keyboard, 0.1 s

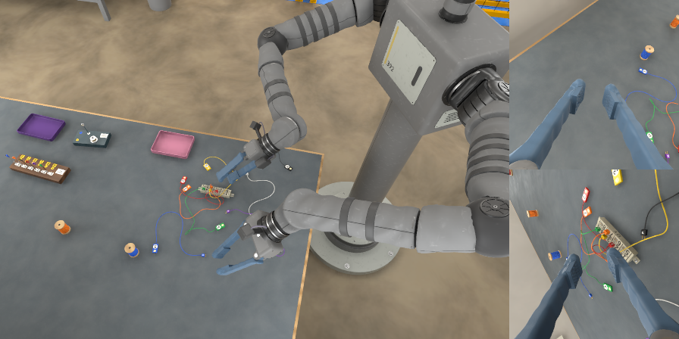R -103 926 577, -75 63 -22, 55 77 33, 36. L -93 830 276, -73 64 -24, -31 0 95, 26. Camera 1016, -1 84 55, 100 2 0

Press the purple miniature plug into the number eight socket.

R> s8 i5 q5 j3
